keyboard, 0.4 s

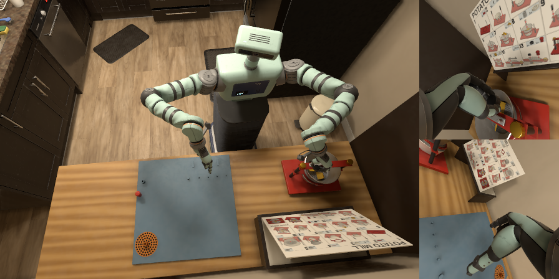R -33 921 321, -14 99 -5, 54 4 -84, 59, tips 13 -10 103, 13 86 105, 5 37 62. L 456 931 301, 0 100 0, -84 0 54, 18, tips 13 -23 105, 17 -54 105, 3 -53 105. Base. Camera 1207, -1 90 43, 100 1 0

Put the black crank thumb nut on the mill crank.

L> x15 B 2 12 5.6
